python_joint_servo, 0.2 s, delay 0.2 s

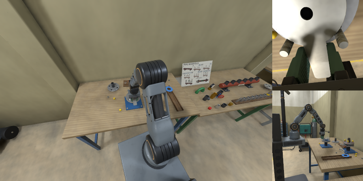R joints 3 31 114 1 36 7, 475 -20 959, 0 1 -100, -19 -98 0, 32. Torso joints 583. Base. Head -21 48. Camera 14 138 1610, 63 -24 -74, -36 -93 0
arm.servo_j([0.050, 0.534, 1.983, 0.009, 0.629, 0.130])
arm.gripper.move(0.032)
torso.move(0.583)
base.move(0.000, 0.000, 0.000)
head.move(-0.365, 0.833)

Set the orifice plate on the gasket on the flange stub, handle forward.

arm.servo_j([0.050, 0.555, 1.985, 0.009, 0.603, 0.130])
arm.gripper.move(0.000)
